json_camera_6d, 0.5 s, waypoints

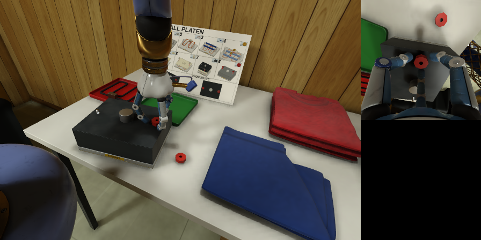R -68 -1 521, -6 80 60, -57 47 -68, 40, tips 0 -28 146, 24 14 146, -24 14 146. Camera 416, 7 -80 -60
{"arm": {"position": [-0.068, -0.001, 0.521], "rotation": [0.821, 0.379, -0.427, -0.568, 0.466, -0.679], "gripper": 0.040, "thumb": [0.000, -0.028, 0.146], "index": [0.024, 0.014, 0.146], "middle": [-0.024, 0.014, 0.146]}}

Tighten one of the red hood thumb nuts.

{"arm": {"position": [-0.067, 0.000, 0.521], "rotation": [0.951, 0.227, -0.209, -0.303, 0.558, -0.772], "gripper": 0.040, "thumb": [0.000, -0.027, 0.146], "index": [0.024, 0.014, 0.146], "middle": [-0.024, 0.014, 0.146]}}
